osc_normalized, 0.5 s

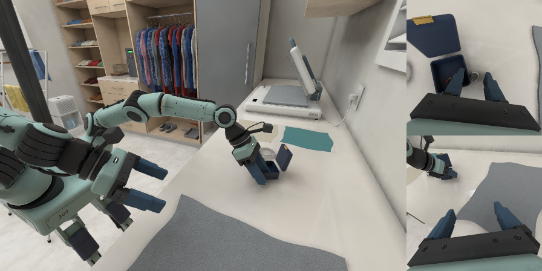R 468 -78 124, 69 44 -58, 54 -84 0, 88. L 662 181 29, 59 -2 -81, -3 -100 0, 46. Camera 692 -311 407, -39 80 -45, 91 42 -3

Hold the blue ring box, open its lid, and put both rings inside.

[0.000, 0.000, 0.000, 0.000, 0.000, 0.000, -0.87, 0.042, -0.015, -0.053, 0.000, 0.000, 0.000, 0.03]
